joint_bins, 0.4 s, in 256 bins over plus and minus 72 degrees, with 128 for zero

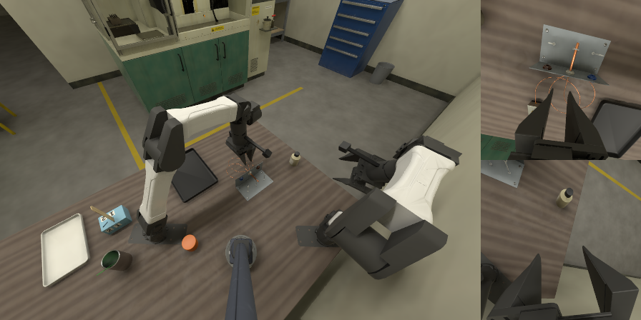R joints -49 -33 128 73 62 64, 245 -340 161, 48 15 -86, 84 -38 40, 75. L joints 44 31 72 74 88 83, 325 -23 92, 0 -6 -100, -63 77 -5, 27. Camera -86 1 638, 61 1 -80, 2 -100 0

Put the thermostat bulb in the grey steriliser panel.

128 128 128 128 128 128 255 123 105 147 116 125 125 102
